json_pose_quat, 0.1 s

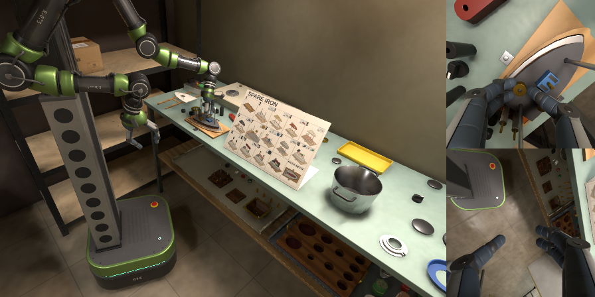R 161 -217 164, 31 1 -95, 95 4 31, 49, tips 0 -34 146, 12 32 147, -12 32 147. L 507 140 55, 0 0 -100, -51 -86 0, 16, tips 0 18 145, 12 -15 146, -12 -16 147. Base. Camera 152 -1129 775, 27 76 -59, 95 -31 4
{"right": {"position": [0.161, -0.217, 0.164], "rotation": [0.108, 0.685, 0.712, 0.112], "gripper": 0.049, "thumb": [0.000, -0.034, 0.146], "index": [0.012, 0.032, 0.147], "middle": [-0.012, 0.032, 0.147]}, "left": {"position": [0.507, 0.140, 0.055], "rotation": [0.001, -0.964, 0.265, -0.001], "gripper": 0.016, "thumb": [0.000, 0.018, 0.145], "index": [0.012, -0.015, 0.146], "middle": [-0.012, -0.016, 0.147]}, "base": [0.000, 0.000, 0.000]}

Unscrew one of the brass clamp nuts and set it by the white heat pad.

{"right": {"gripper": 0.050, "index": [0.012, 0.033, 0.147], "middle": [-0.012, 0.033, 0.147]}, "left": {"position": [0.506, 0.140, 0.055], "rotation": [0.001, -0.856, 0.517, -0.001], "gripper": 0.019, "thumb": [0.000, 0.019, 0.145], "index": [0.012, -0.017, 0.146], "middle": [-0.012, -0.017, 0.147]}}
